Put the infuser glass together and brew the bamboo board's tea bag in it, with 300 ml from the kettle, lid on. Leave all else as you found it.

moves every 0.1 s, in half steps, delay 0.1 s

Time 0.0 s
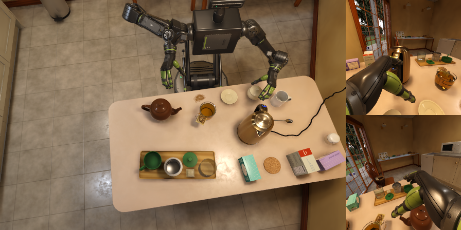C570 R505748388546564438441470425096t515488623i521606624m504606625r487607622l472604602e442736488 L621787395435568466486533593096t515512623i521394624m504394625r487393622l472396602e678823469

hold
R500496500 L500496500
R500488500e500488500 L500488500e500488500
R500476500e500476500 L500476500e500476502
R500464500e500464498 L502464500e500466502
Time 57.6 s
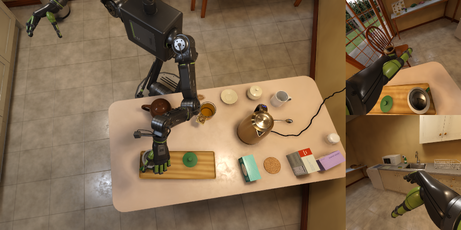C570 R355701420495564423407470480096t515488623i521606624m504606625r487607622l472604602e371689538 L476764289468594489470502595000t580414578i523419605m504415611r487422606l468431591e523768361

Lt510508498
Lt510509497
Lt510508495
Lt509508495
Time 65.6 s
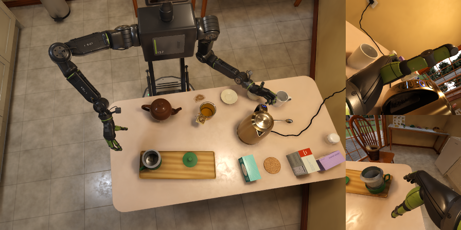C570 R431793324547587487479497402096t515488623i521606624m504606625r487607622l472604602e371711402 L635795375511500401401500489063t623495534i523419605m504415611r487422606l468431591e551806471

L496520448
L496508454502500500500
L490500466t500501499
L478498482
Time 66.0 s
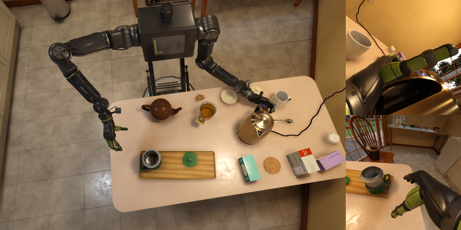C570 R431793324547587487479497402096t515488623i521606624m504606625r487607622l472604602e371711402 L633799363511500401401500489063t623495534i523419605m504415611r487422606l468431591e549807460

L472498494
L470498498e476500502
L478498500
L490500502
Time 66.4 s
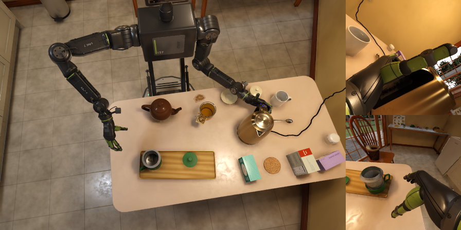C570 R430793324547587487479497402096t515488623i521606624m504606625r487607622l472604602e371711402 L627799361511501401401500489061t623494535i523419605m504415611r487422606l468432591e544807457

hold
hold
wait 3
L500500504
hold
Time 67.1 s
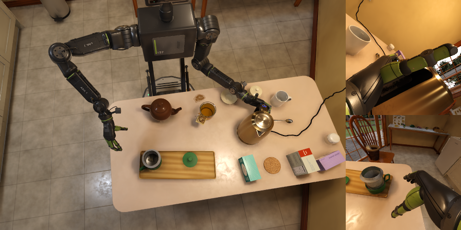C570 R431793324547587487480497402096t515488623i521606624m504606625r487607622l472604602e371711402 L626799361511501401401500489062t623494534i523419605m504415611r487422606l468431591e543807457

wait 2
Li500507504m499508504r499507504l498506503
Li501507504r498507504l499510496
Li501513495m500514495r500513495l500511495
Li500513495m501514494r501513494l501510495
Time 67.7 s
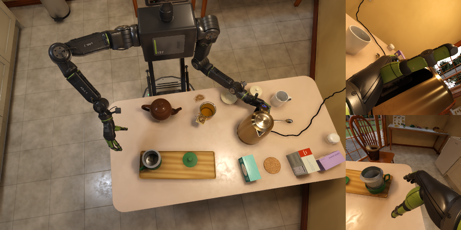C570 R431793324547587487480497402096t515488623i521606624m504606625r487607622l472604602e371711402 L626799362511501401401500489057t623494534i523424608m504421615r486426609l467437592e543807458

Li499512494m501514493r502513494l502509494
Li499511493m501512492r501511493l503508494
Li499510492m500512492r501511492l503506494
Li499509492m500511491r501510491
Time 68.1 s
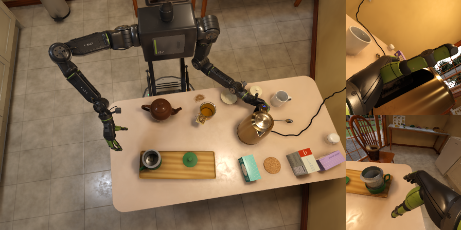C570 R431793324547587487480497402096t515488623i521606624m504606625r487607622l472604602e371711402 L627799362511501401401500489040t623494534i523440600m505438606r487442601l469448584e543807458

Li499508491m500509490r502509491
Li499507491m501508490r501508490
Li499506491m500507490r501507490
Li499505491m500506490r501506490
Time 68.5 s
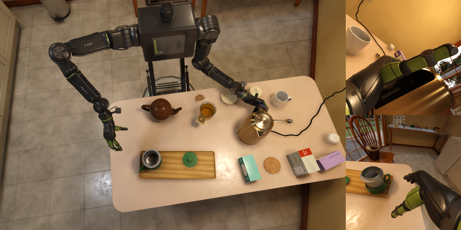C570 R431793324547587487480497402096t515488623i521606624m504606625r487607622l472604602e371711402 L626799362511501401401500489029t623495534i522451588m505451593r489455589l470451581e543807458

Li499505490m500505489r501505490l501501499
Li499504490m500504489r501504490l501502497
Li499503490m500503489r501503490l502503496
Li500503490m500502490r500502490l502503496
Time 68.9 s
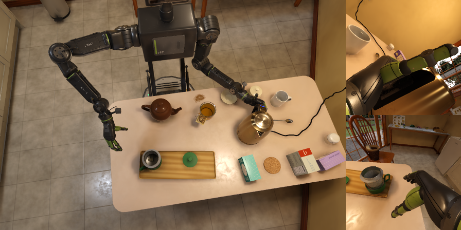C570 R431793324547587487479497402096t515488623i521606624m504606625r487607622l472604602e371711402 L626799361511501401401500489022t623495534i520457579m505458580r490461576l471452579e543807458

L502496506i501502490m500501490r499501490l502502496
Li502502490m500500491r499500490l501502497
Li502501491m501500491r500499491
Li501501490m501499491r501499491
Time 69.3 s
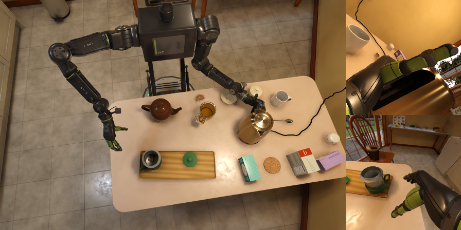C570 R431793324547587487479497402096t515488623i521606624m504606625r487607622l472604602e371711402 L626800361511501401401500489020t623495534i521460572m505460568r490463563l473455574e543807457

Lm501499491r501498491
Lm500499491r501498491
hold
Lm499498493r500497494
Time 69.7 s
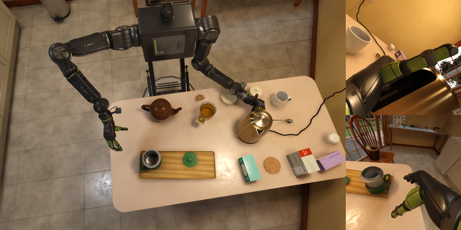C570 R431793324547587487480497402096t515488623i521606624m504606625r487607622l472604602e371711402 L627800361512502401401501488018t623495534i521462568m506462564r491464559l473456574e542807457

L498494502
L496490498
L496476494e506500498
L494462488e508500494
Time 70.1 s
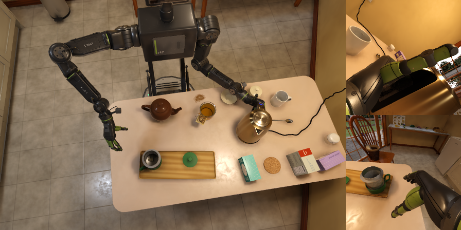C570 R431793324547587487480497402096t515488623i521606624m504606625r487607622l472604602e371711402 L627800361512502401401501488018t623495534i521463568m505462564r491464559l473456574e542807457

L494446486e508500488
L494436488m501497501r499497501e510500484
L496430492m501494501r499495502e514500488
L494426494m502493502r499493503e518500492
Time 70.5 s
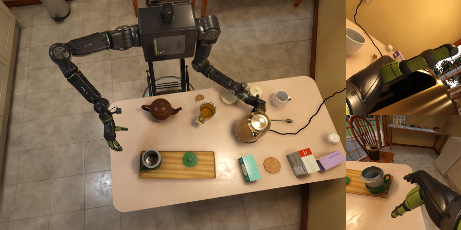C570 R431793324547588487480497402096t515488623i521606624m504606625r487607622l472604602e371711402 L626794358512503401401501489017t623495534i520464570m505462565r490464558l473456574e543807454

L488432494492504504500r500494501e520500496
L478442488492506504500m501496497r501496498e520502502
L458450480494512502500m500499493r502499494e520502506
L442446472496518502500e516500502
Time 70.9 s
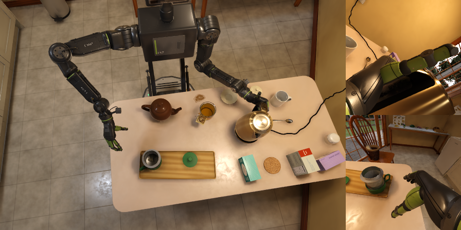C570 R431793324547587487479497402096t515488623i521606624m504606625r487607622l472604602e371711403 L623783355509502400400502491019t623495534i520464572m506457569r490459562l473456574e547807454

L428444466496520502500e514500496
L420444460496522500500m499502493r499503496e514500490
L414452456498526498500m498502492r498504494
L412456456498526496500m497501491r497504494
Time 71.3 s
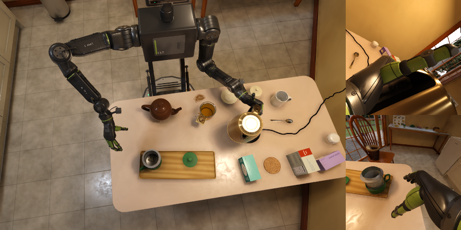C570 R431793324547588487480497402096t515488623i521606624m504606625r487607622l472604602e371711403 L608774347495503400400504505018t623495534i520464571m506459567r490461561l473456574e551807455

L412466456500526494500m498499490r498501494l501501498e536496490
L412472456502526494500m500499491r500497496l501501497e564492494
L412478456504526494500m503498492r502495499l501501496e572488486
L412484454504526492500e552488472
